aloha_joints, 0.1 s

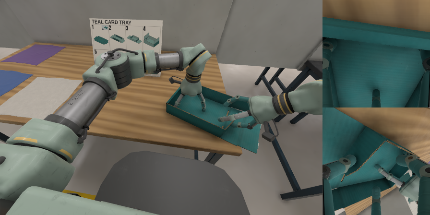R joints 112 65 -119 123 -86 45 148, 448 -188 878, 23 60 -77, 28 71 64, 80, tips 0 -49 147, 41 24 147, -41 24 147. L joints 89 4 -91 71 -124 107 49, 545 -35 815, 0 0 -100, 96 27 0, 142, tips 0 82 147, 71 -41 146, -71 -41 147. Torso joints 240. Base. Head 10 48. Camera 101 12 1273, 65 12 -75, 18 -98 0
[1.561, 0.071, -1.596, 1.247, -2.167, 1.864, 0.856, 1.00, 0.000, 0.082, 0.147, 0.071, -0.041, 0.146, -0.071, -0.041, 0.147, 1.963, 1.126, -2.083, 2.152, -1.498, 0.791, 2.587, 0.56, 0.000, -0.049, 0.147, 0.041, 0.024, 0.147, -0.041, 0.024, 0.147, 0.240, 0.000, 0.000, 0.000, 0.182, 0.844]

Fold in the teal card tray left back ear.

[1.542, 0.077, -1.597, 1.256, -2.176, 1.853, 0.881, 0.94, 0.000, 0.079, 0.148, 0.065, -0.041, 0.148, -0.065, -0.039, 0.148, 1.943, 1.048, -2.070, 2.128, -1.521, 0.750, 2.668, 0.57, 0.000, -0.049, 0.147, 0.042, 0.024, 0.147, -0.041, 0.024, 0.147, 0.239, 0.000, 0.000, 0.000, 0.182, 0.844]
